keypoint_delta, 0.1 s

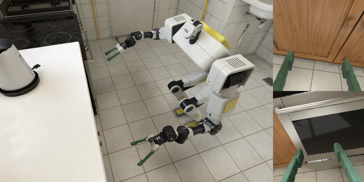R -246 885 1282, -84 45 -29, -33 0 94, 81. L 16 1037 447, -80 53 -27, -32 0 95, 124. Camera 1494, 1 72 69, 100 -2 0

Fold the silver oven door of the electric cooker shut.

R502500502512502469490501531 L500500500500500500500500500
